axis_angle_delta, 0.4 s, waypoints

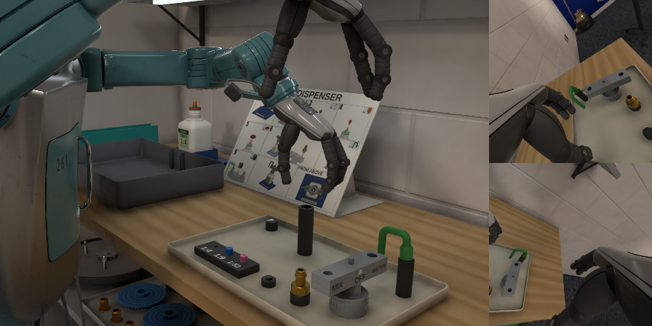R 502 -280 334, 0 0 -100, 100 0 0, 96, tips 15 -12 123, 21 106 124, 4 106 125. L 548 -39 162, -1 1 -100, -84 54 1, 58, tips 16 -10 124, 24 -83 126, 6 -83 125. Base. Camera 366 -823 381, 9 97 -23, 100 -10 1

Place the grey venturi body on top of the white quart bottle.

right position: 0.0 0.0 -0.1; rotation: 0.91 0.37 0.19 0.1
left position: 3.2 -14.4 -3.2; rotation: -0.03 -0.01 -1.00 24.4; gripper: 5.9; thumb: 0.0 0.0 0.0; index: 0.0 0.0 0.0; middle: 0.0 0.0 0.0
